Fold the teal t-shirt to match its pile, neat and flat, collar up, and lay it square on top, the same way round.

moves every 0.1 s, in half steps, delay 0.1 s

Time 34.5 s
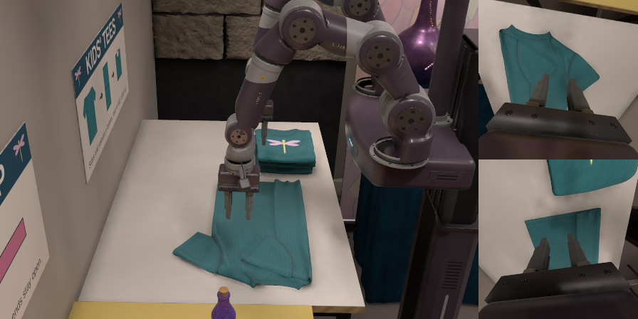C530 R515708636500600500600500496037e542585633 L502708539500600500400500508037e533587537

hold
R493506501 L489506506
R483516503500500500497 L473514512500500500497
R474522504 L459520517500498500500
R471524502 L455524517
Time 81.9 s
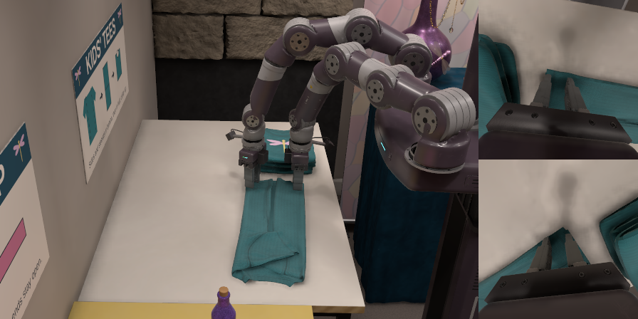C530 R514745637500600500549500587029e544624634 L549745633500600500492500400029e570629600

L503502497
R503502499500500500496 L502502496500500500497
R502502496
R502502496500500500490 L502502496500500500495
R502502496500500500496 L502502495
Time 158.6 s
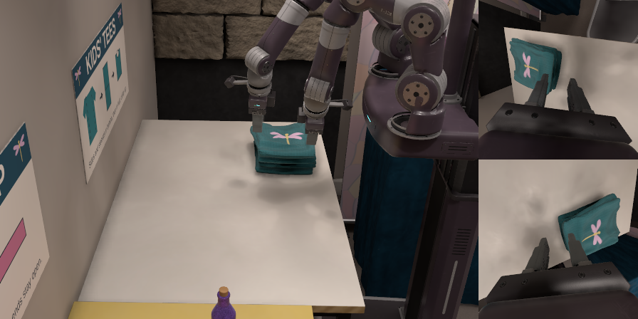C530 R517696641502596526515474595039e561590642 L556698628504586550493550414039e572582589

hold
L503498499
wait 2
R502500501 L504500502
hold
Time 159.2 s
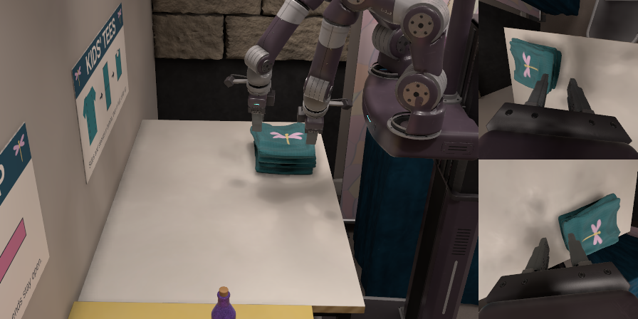C530 R517695641502597526515474595039e561589643 L556698628504587550493550414039e572581589

hold
R504498502
L502498501
R502498501
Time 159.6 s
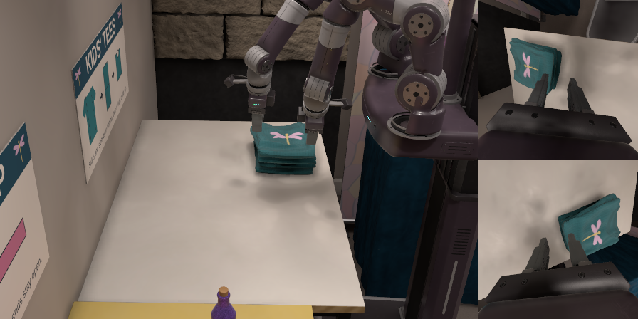C530 R517696641502597526515474595039e561589643 L556698628504587550493550414039e572581589

R502496501500500500506 L500498496497500501506
R505492502500504500500 L494496484
R507486503497506501508 L488494473496500500506
R509484504497508503500 L484492467493500501500
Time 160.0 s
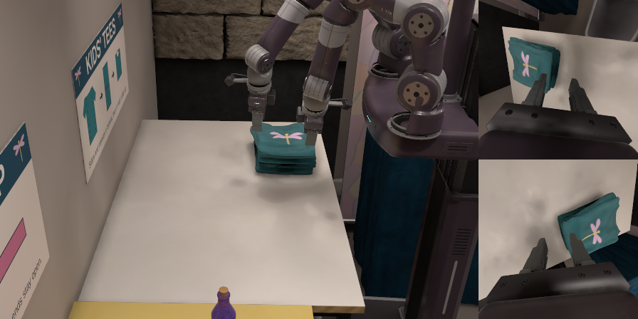C530 R517694641502597525517475595051e562588643 L554697625504587548493548413051e572580588

R511482505497508503508 L484490462490500502508
R512480508497510501500 L483490459488500501500
R512478508497510501508 L479490455488500501508
R512478508498512504500 L478490453488500501500
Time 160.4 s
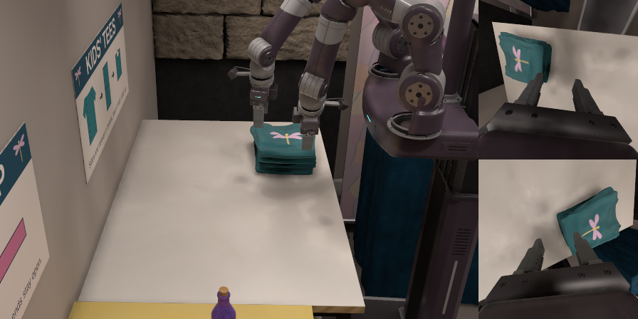C530 R519690643502597522524478594067e565584645 L550695616503591542492542410067e570577584

R511478505498512504508 L478488451488500501508
R513478506497512503500 L478488453488500501500
R513476506497510503508 L479490453489500500508
R512478508497510503500 L479490453489500500500
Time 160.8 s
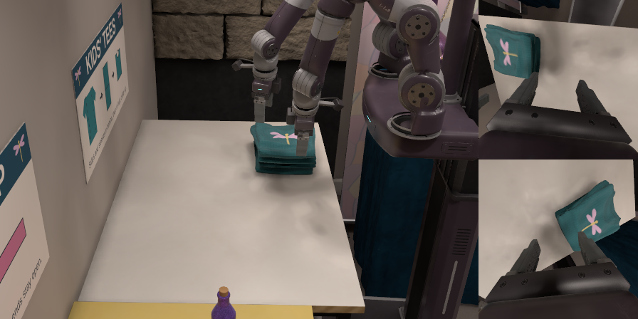C530 R521686644501598520532480593083e567581647 L546693607503593536492536407083e569574581

R510480507497510501506 L480490456488500501506
R508480506497510501500 L482490461488500501500
R509482504497508501505 L485490465490500502505
R509484504497508501500 L485492469493500501500
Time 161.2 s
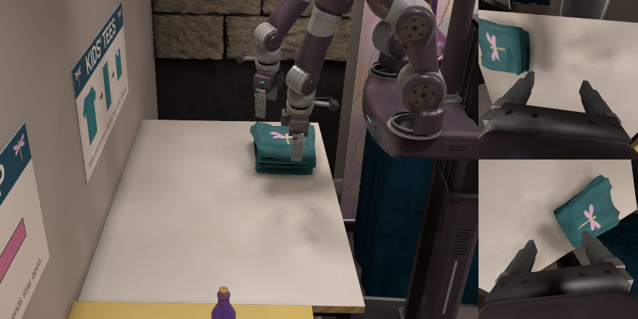C530 R523682645501598518539483591094e570578649 L541691598502596529492529405094e567572577

R507490503 L490494478494500499500
L498498490
R502498501
hold
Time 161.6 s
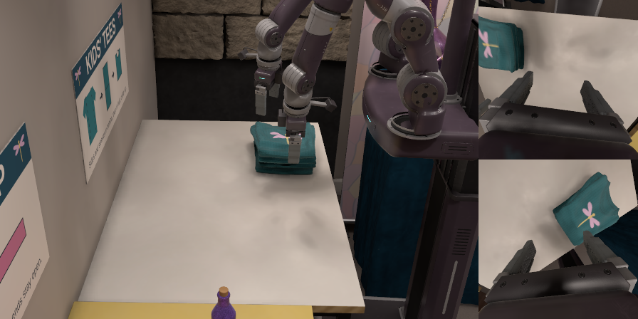C530 R523681645502598517541484590094e572576650 L539690594503597526492526404094e566571575

hold
hold
hold
hold
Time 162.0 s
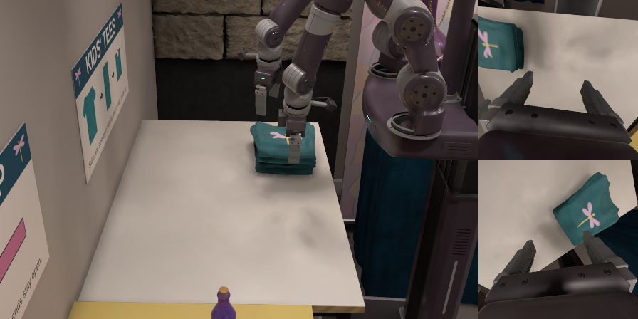C530 R523681645502598517541484590094e572576650 L539690594503597526492526404094e566571575

hold
hold
hold
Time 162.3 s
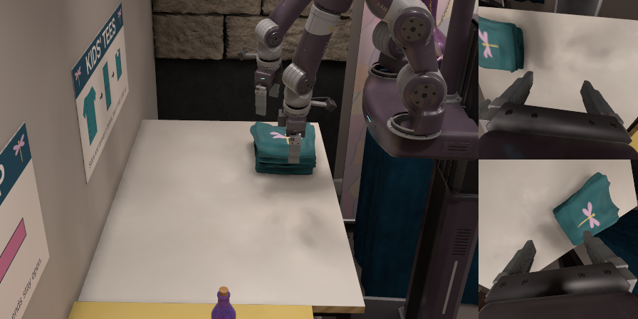C530 R523681645502598517541484590094e572576650 L539690594503597526492526404094e566571575

hold
hold
hold
hold
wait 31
done
